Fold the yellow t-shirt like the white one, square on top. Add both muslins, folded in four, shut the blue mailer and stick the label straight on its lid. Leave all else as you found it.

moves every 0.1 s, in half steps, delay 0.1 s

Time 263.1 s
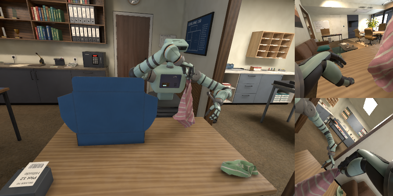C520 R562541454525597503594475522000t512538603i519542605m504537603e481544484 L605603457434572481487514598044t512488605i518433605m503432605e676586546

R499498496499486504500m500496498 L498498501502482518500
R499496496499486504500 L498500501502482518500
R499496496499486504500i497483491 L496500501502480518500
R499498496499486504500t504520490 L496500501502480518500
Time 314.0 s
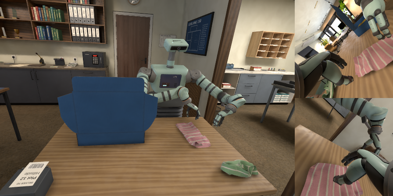C520 R585615476500600500592500462044t513511605i518568606m504567606e492590489 L615610444477596486580527553034t513484605i518437605m504437605e662593529

R492496477500534500500 L508484504506490492500
R492498477498536501500 L508484506506492492500
R493506479498534501500 L508482506504490494500
R494514483498532501500e511514507 L508480504504488494500
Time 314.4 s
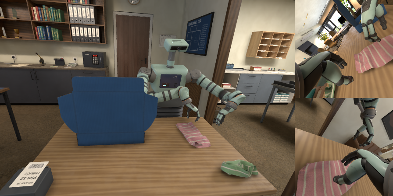C520 R584615470500600500579500439044t513511605i518568606m504567606e493589489 L618608445484598488577520560034t513484605i518437605m504437605e665589529

R495516485498532501500 L509480501506490492500
R495514485497532499500 L508482504508490493500
R495516485497530499500 L508480504506488494500
R495516485500530500500 L509480501506488494500
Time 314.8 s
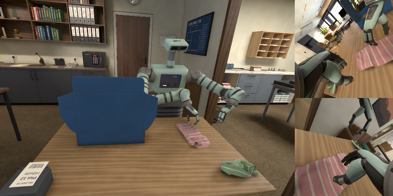C520 R583619466500600499562499421044t513511605i518568606m504567606e495592490 L620604445489599492573514567034t513484605i518437605m504437605e666585529

R495516485500532500500 L509480501506490494500
R495516485497532499500 L508482504506490494500
R495516485497530499500 L508482504506488492500
R494516483498530501500 L507480502506488494500
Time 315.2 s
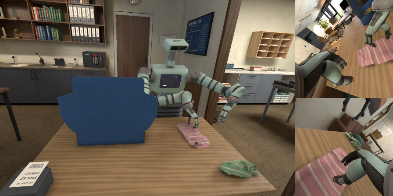C520 R583624462500600499541499409044t513511605i518568606m504567606e499594492 L623601445495600496567507574034t513484605i518437605m504437605e668580528

R497514484498532501500 L507480502506488494500
R496516487497530499500 L508482504506490494500
R497518492497518499500 L505488503503494495500
R497520497500506500500
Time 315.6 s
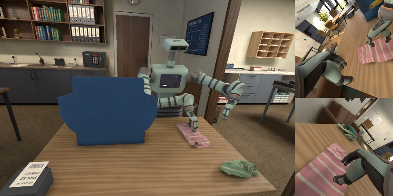C520 R582628459500600498520498402044t513511605i518568606m504567606e503596493 L625598446499600500561500579034t513484605i518437605m504437605e669576527

R498522501
R498522501
R498520501
R498518501
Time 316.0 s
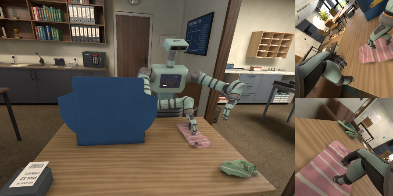C520 R582633458500600498519498402044t513511605i518568606m504567606e504598495 L625598446500600500561500579034t513484605i518437605m504437605e669575527

R498510501
R497502503
R497498503
hold
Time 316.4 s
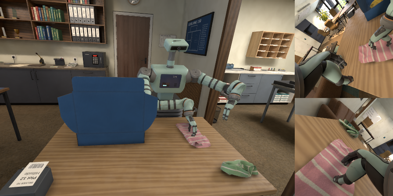C520 R582636458500600498519498402044t513511605i518568606m504567606e503599495 L625598446500600500561500579034t513484605i518437605m504437605e669575527

hold
hold
L497496503
L495496504
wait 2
R498496501
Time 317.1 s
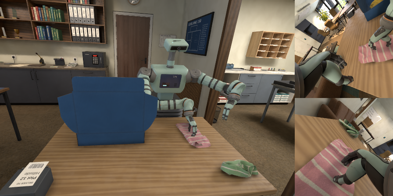C520 R582636458500600498519498402044t513511605i518568606m504567606e503599495 L625598446500600500561500579034t513484605i518437605m504437605e669575527

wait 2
R499500503
R499502503
R497502503
R496502501
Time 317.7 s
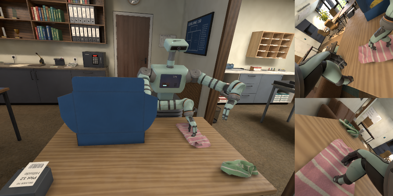C520 R582636458500600498519498402044t513511605i518568606m504567606e503599495 L625598446500600500561500579034t513484605i518437605m504437605e669575527

R498502501
R499502503
R499504503
Rm500501500
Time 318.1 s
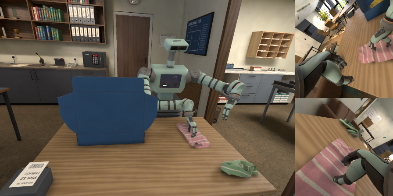C520 R582637458500600498519498402044t512511604i518568606m504567606e503600496 L625597446500600500561500579034t513484605i518437605m504437605e669575527

L498498501
hold
Rm500501500
hold
Rt501500500
hold
R496504501497500499500
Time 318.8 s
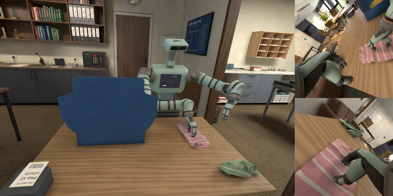C520 R582637458500600498519498402044t512511604i518568606m504568605e504600496 L625598446500600500561500579034t513484605i518437605m504437605e669575527

R496502501496500499500
R496504501496500499500
hold
Rt501500501
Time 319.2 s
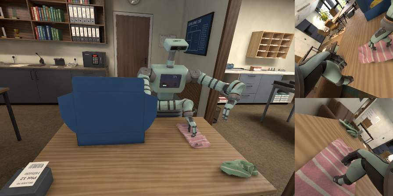C520 R582637458500600496519496402045t513511604i518568606m504568605e503600496 L625598446500600500561500579034t513484605i518437605m504437605e669575527

R498502501m500499500
hold
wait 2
Rt500504500i500495500m500495500
hold
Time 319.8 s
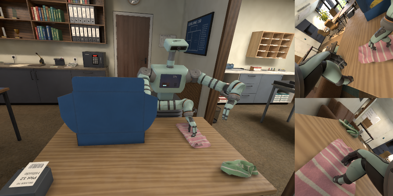C520 R582637458500600496519496402044t513511605i518568606m504567605e503600496 L625598446500600500561500579034t513484605i518437605m504437605e669575527

Ri500495500m500495500
Rt500504500i500494500m500495500
Rt500505500i500494500m500495500
Ri500494500m500495500
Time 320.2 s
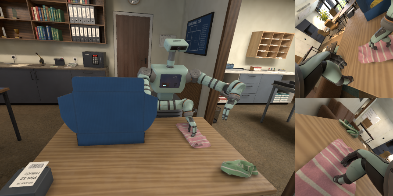C520 R582637458500600496520496402037t512511605i518561606m504561605e503600496 L625598446500600500561500579034t513484605i518437605m504437605e669575527

Ri500494500m500495500
R498502501t500506500i500494500m500495500
Rt500507500i500494500m500495500
Ri500494500m500495500
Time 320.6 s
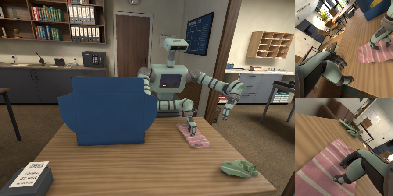C520 R582637458500600496519496402029t512513605i518554606m504555605e503600496 L625598446500600500561500579034t513484605i518437605m504437605e669575527

Rt501508500i500494500m500495500
Rt501508500i500493500m500495500
R496504501t501509500i500493500m500495500
Rt501509499i500493499m500494500
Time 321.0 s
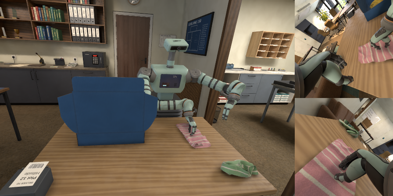C520 R582637458500600496520496402017t512518605i518547606m504549606e503600496 L625598446500600500561500579034t513484605i518437605m504437605e669575527

Rt500510499i500493498m500494500
R498502501t500509499i500494498m500494499
R498502501m500494500
Rt500507499m500494499
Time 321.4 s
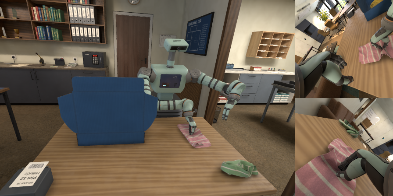C520 R582637458500600496519496402004t512526605i518540605m504543605e503600496 L625598446500600500561500579034t513484605i518437605m504437605e668575527

R498504501t501506499i500499500m500499499
Rt501514496i499493497m500496497
Rt502522492i498488494m501493496
R498502501t503524491i498486493m501492496
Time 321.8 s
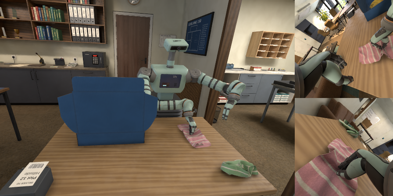C520 R582637458500600496519496402000t512528605i518540605m503541605e503600496 L625597446500600500561500579034t513484605i518437605m504437605e669575527

hold
Rm499492496
R499504503i498485493
hold
